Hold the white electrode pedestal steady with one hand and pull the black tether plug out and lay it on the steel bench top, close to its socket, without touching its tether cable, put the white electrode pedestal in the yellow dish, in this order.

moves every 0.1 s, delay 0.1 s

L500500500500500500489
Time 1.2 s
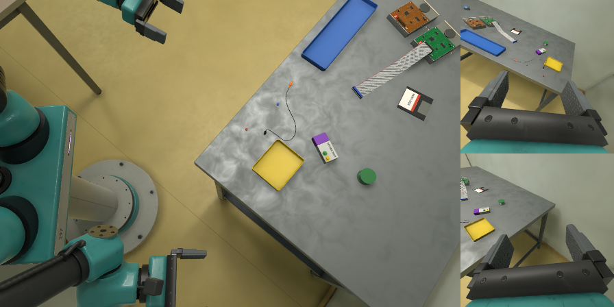C574 R485665228597525499506475403094 L463656378589529465465494407094

L505504496500501500500
L512511491501503501479
L521518485502504502500
L528523481503505503486
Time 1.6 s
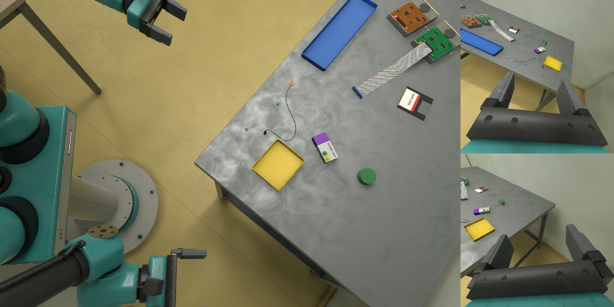C574 R485665228597525499506475403094 L468660374587531462462495408072

L532528477503507503500
L534530475504508503486
L536531475504508503500
L536531474503507503487
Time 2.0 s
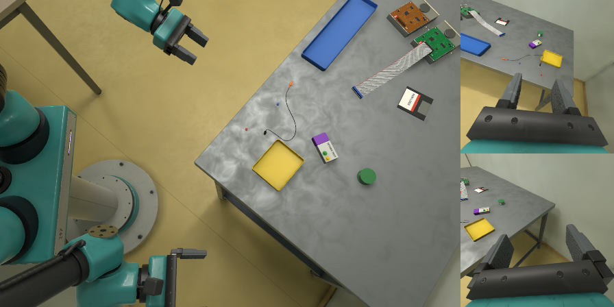C574 R485665228597525499506475403094 L482672364581537454452497412050

L536531474503507503500
L535531474504508503489
L536532475504508503500
L535531475504507503500
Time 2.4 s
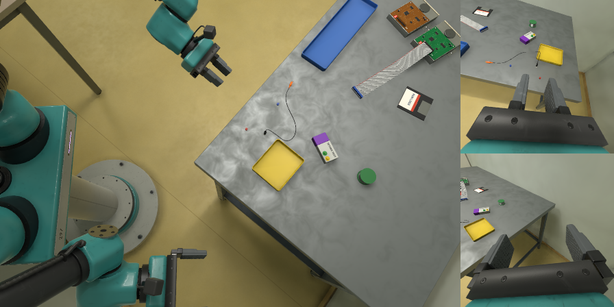C574 R485665228597525499506475403094 L500688351572544447441500420030

L534531475504507504500
L533531475504508504500
L530530477503506502500
L526527480501502501500
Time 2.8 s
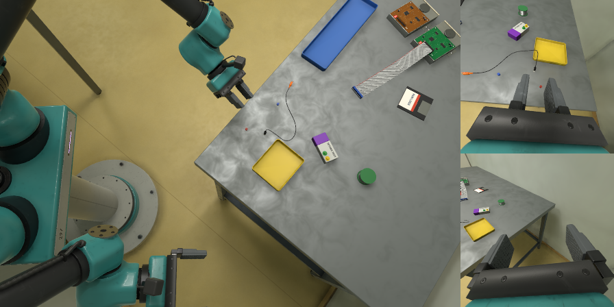C574 R485665228597525499506475403094 L513701340565550442433501426030

L522525484
L518523485
L514520488
L510517491
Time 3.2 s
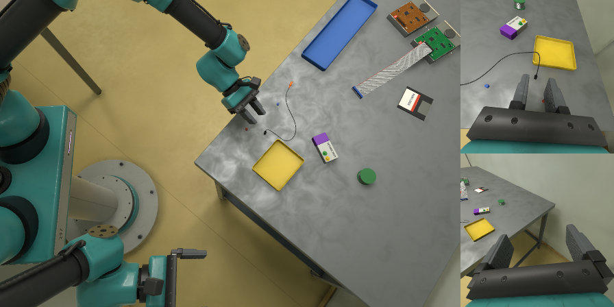C574 R485665228597525499506475403094 L521711334564550442433500426030

L507511495
hold
hold
L500500499500500500494
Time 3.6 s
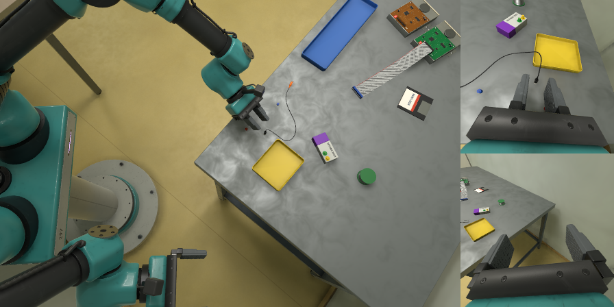C574 R485665228597525499506475403094 L522713333565550442433500425030

L504504496
L508508492499500500500
L510510490
L510509490
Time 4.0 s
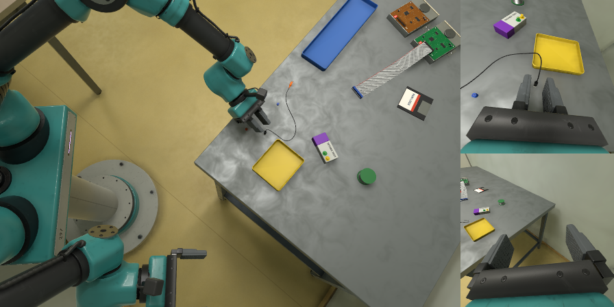C574 R485665228597525499506475403094 L525715331565550442433500426024

L509508491
L507505493
L504503496
hold
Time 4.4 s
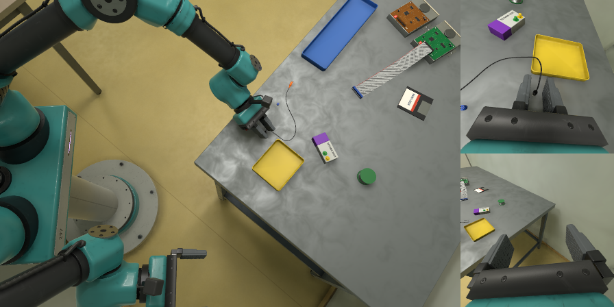C574 R485665228597525499506475403094 L528718327564550442433500426024

hold
hold
L500499501500500499494
L500499501500500499489
hold
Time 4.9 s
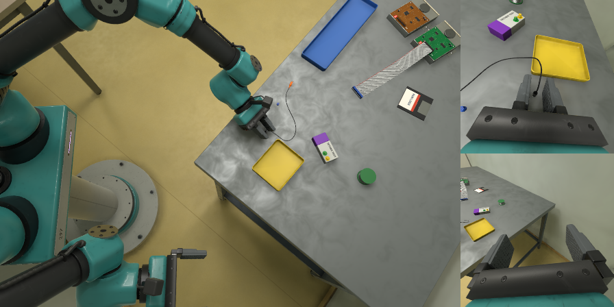C574 R485665228597525499506475403094 L528718328565549442433500426018

hold
hold
L500500500500500500487
hold
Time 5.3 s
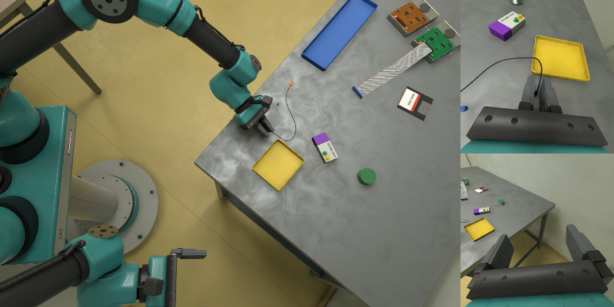C574 R485665228597525499506475403094 L528718328565549442433500426007

hold
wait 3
L500499500
L500495500
L501491499
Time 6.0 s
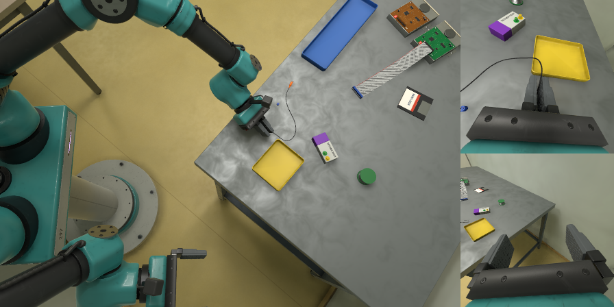C574 R485665228597525499506475403094 L528717328565549442433500425007

L501490499
L501491499
L501494499
hold
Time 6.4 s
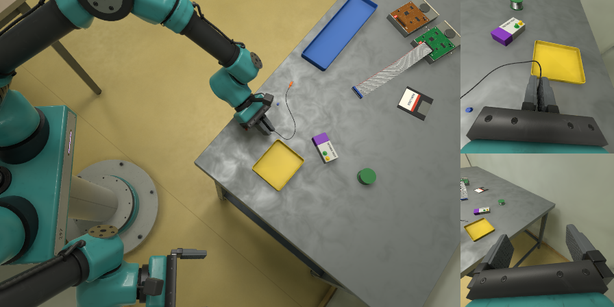C574 R485665228597525499506475403094 L529713327565549442433500426007

hold
hold
R504505510497498505489 L500498500495498504500
R509511521494495511478 L500496500489497508500
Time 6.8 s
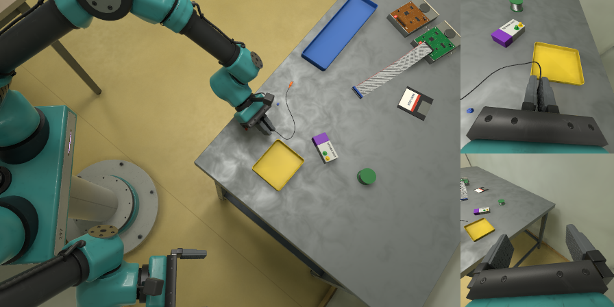C574 R487666231595530500509472404085 L529713327564549441435493424007

R513516530494493513500 L500494500486496509500
R515518535495492513480 L500494500485496509500
R517519539495491512500 L500495501485496510500
R517518539496490512487 L500495501486497509500
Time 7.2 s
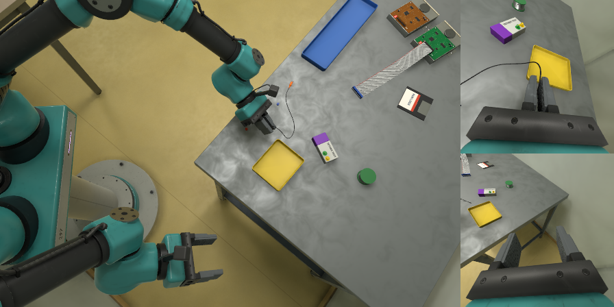C574 R492673244589546507524469408060 L529710327562544435441471425007

R516518539497489512500 L500495500486497509500
R516518540499489511487 L501495500486496509500
R516518539500489510500 L501496500486496509500
R516518539501488509487 L500496500485496509500
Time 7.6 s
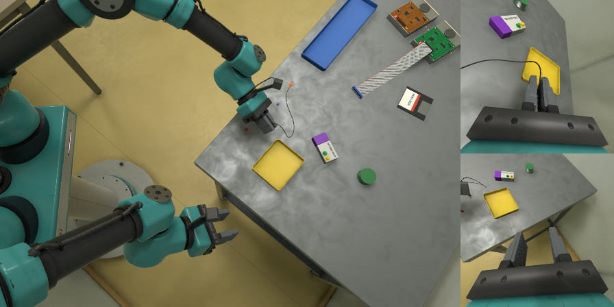C574 R500681261578560520543472414039 L529708327560539430451448430007

R516518539502488508500 L500496500485496509500
R516518539502487507492 L500497501486497509500
R516517538503487507500 L500497501486497510500
R515516536505487506500 L501497501486496510500
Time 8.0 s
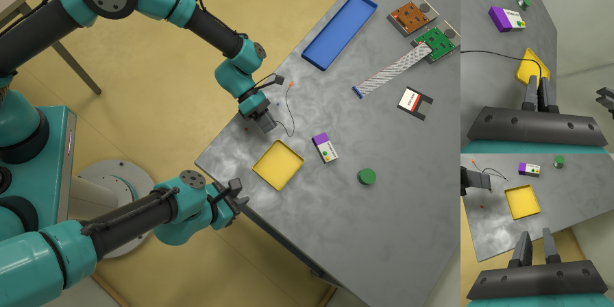C574 R507689278566567535561480423022 L529707328558531425463428441007

R514514534506487505500 L501496500485496509500
R513513534507487503500 L501496500485496509500
R514515535508487502500 L500497500486497509500
R515516536509487501500 L500497501486497509500
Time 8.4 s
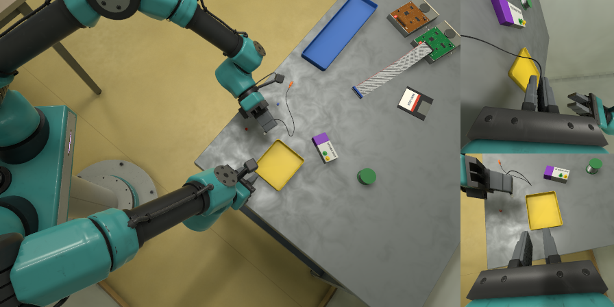C574 R513695293554565553576491435022 L529705327559523423478413457007

R514517536510486500500 L501497501486496509500
R513517534511487499500 L501497501486496509500
R511515529512488498500 L500498501488497508500
R509513525512489497500 L500498501490498506500
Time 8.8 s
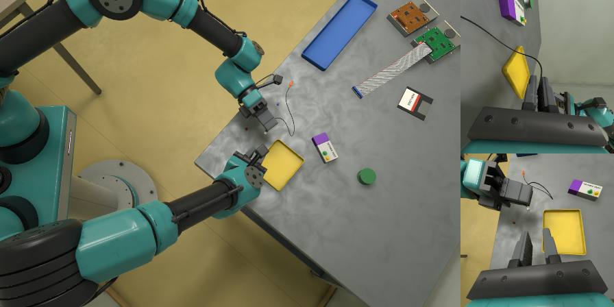C574 R518702308542555572587499450022 L529704328561516422492404474007

R507510520513490495500 L500498500494499503500
R505507515513491495500 L500500500
R503504507508495497500
R501502502503498499500
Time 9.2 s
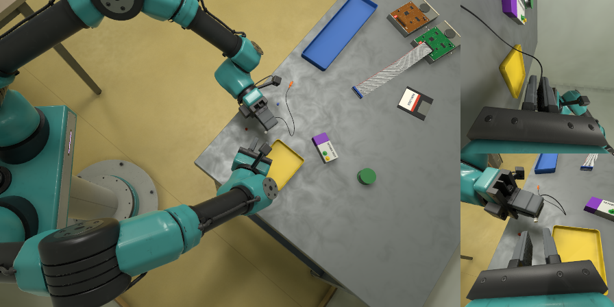C574 R521705315536540584592500461022 L529704328561513422495402479007

hold
hold
hold
hold
R502503505499501500500
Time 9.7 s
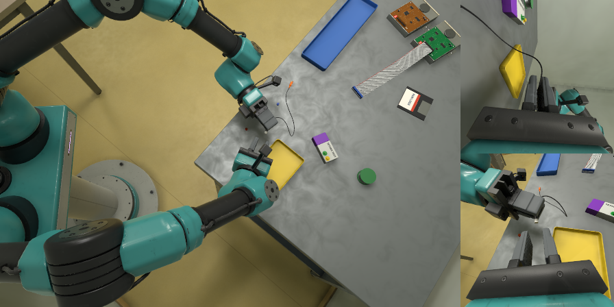C574 R521705315535539585592500462022 L529704328561513422495402479007

R504507511499502500500
R504509513499502501500
R504508512498501501500
R504506511
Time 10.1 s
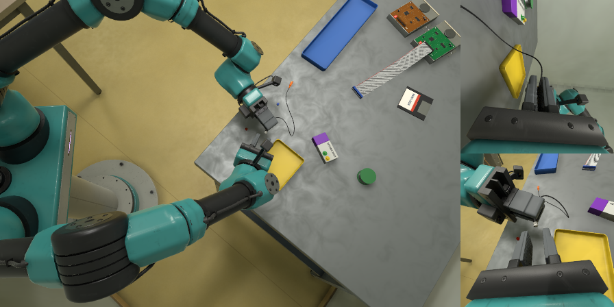C574 R523709320537542583591500460022 L529704328561513422495402479007

R504505509
R503503505
hold
hold
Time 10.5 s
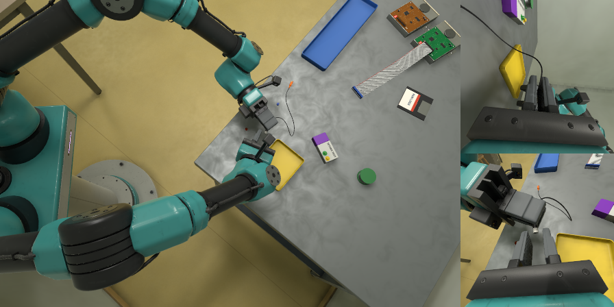C574 R524710322537542583591500460022 L529704328561513422495402479007

hold
R500500500500500500496
R500499499500500500491
hold
hold
